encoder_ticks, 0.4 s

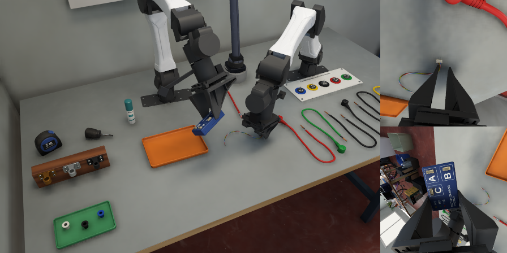R joints 12 -15 113 45 81 -99, 415 -243 192, 55 28 -79, -72 -31 -62, 54. L joints 49 42 70 57 91 -12, 363 -33 15, 14 -14 -98, 88 48 5, 20. Camera 1023 -448 751, -71 17 -68, 26 97 -2
2179,1878,3332,2559,2966,916,54,2608,2526,2849,2691,3080,1906,20

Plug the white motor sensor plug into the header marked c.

2179,1878,3332,2559,2966,916,44,2604,2511,2857,2692,3060,1954,20
